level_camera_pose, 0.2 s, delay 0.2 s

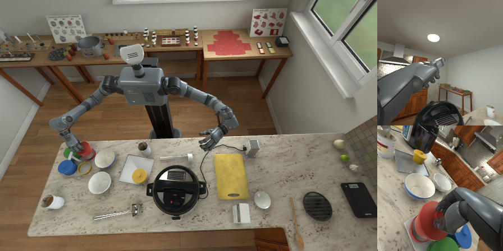R -800 1126 501, 1 100 -2, 51 -2 -86, 17, tips 17 31 123, 25 64 125, 6 64 125, -14 59 121. L 45 831 392, -87 41 -27, 8 66 74, 0, tips 67 -95 80, 27 -81 105, 6 -85 111, -16 -79 106. Base. Camera 1272, -1 86 51, 100 1 0
R300782375501600498551498414017t500500500i500500500m500500500r500500500 L511708348413541473508566574000t500500500i500500500m500500500r500500500 B500500500

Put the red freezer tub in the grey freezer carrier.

R299788374501600498551498414002t503518494i499489497m500493498 Li500500499m500500499r500501500
